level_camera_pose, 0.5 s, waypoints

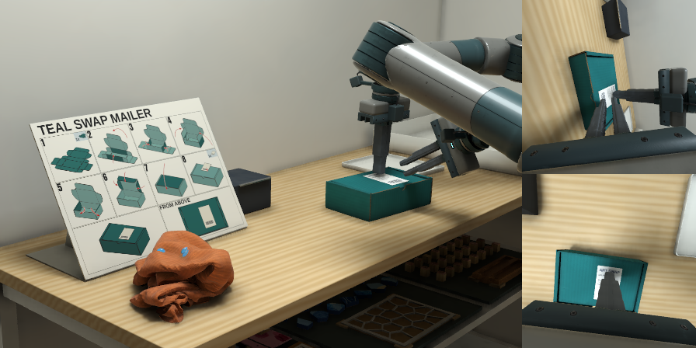R 284 469 1839, -4 100 4, 76 0 65, 0. L 340 446 1764, -56 51 65, -33 -86 39, 13. Base. Camera 554, 0 26 97, 100 -1 0
R571617710496600504576500565000 L585612691444551565467414539013 B500500500

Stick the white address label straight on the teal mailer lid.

R575619705 L570602674452568556456427552080
